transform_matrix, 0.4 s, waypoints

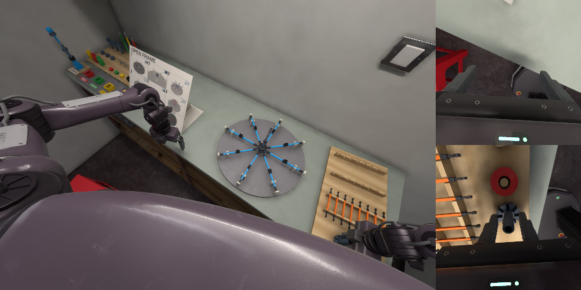R 237 -419 810, 0 1 -100, -97 24 0, 36. L 436 332 828, 0 0 -100, 0 -100 0, 110. Base. Camera 120 17 1484, 49 13 -86, 26 -96 0
right matrix: -0.236 -0.972 0.001 0.237 -0.972 0.236 0.006 -0.419 -0.006 0.000 -1.000 0.810; gripper: 0.036
left matrix: 1.000 0.000 -0.002 0.436 0.000 -1.000 0.000 0.332 -0.002 0.000 -1.000 0.828; gripper: 0.110
base: 0.000 0.000 0.000

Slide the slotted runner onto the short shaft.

right matrix: -0.235 -0.972 0.006 0.236 -0.972 0.235 0.008 -0.418 -0.009 -0.004 -1.000 0.809; gripper: 0.000
left matrix: 1.000 0.000 0.000 0.436 0.000 -1.000 -0.001 0.332 0.000 0.001 -1.000 0.829
